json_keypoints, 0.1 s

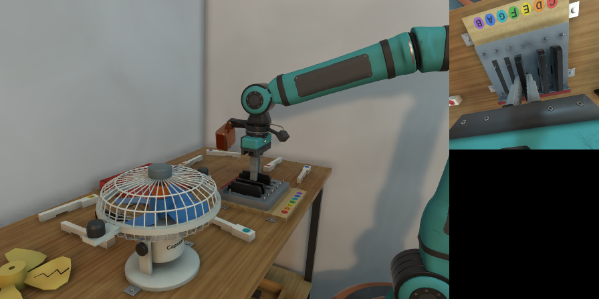R 524 -29 63, 0 0 -100, 18 98 0, 11. Camera 344 803 373, 30 -91 -27, -95 -32 2
{"arm": {"points": [524.1, -29.5, 183.5, 521.1, -44.6, 63.4, 526.6, -13.9, 63.5]}}

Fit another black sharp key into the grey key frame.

{"arm": {"points": [524.1, -29.2, 172.4, 522.1, -38.9, 52.4, 525.6, -19.1, 52.4]}}
